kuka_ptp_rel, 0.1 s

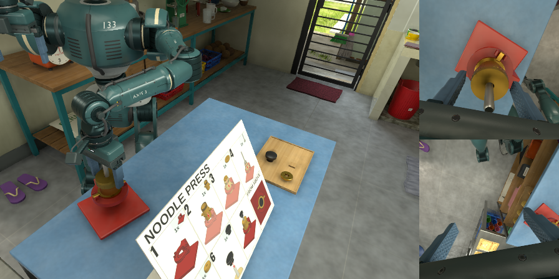R joints 131 41 -94 115 -52 98 -104, 327 -133 349, 0 0 -100, 0 100 0, 110. L joints 93 21 -95 67 94 -87 -167, 571 122 135, 0 1 -100, -54 -84 0, 75. Torso joints 448. Base. Camera 1084 329 662, -79 8 -61, 5 100 7

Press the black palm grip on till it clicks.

L: PTP_REL {A1 1.00, A2 -0.14, A3 0.65, A4 -0.25, A5 0.47, A6 -1.31, A7 -0.08}
